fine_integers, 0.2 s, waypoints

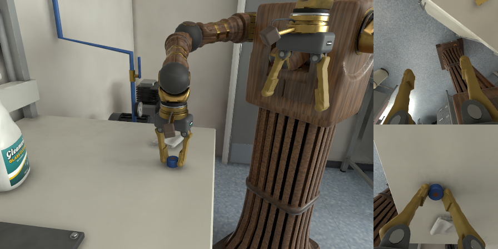R 564 -30 904, 0 -1 -100, 54 -84 1, 29. L 429 186 1102, 0 0 -100, 0 -100 0, 100. Camera 889 425 1230, -58 -72 -38, -79 62 3
56370,-2995,90402,30076,8828,-77,2915,42881,18614,110159,-31399,-19,41,10000

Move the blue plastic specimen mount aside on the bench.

54377,-6350,94178,30080,8821,-64,1949,42865,18595,110173,-31394,-20,14,10000
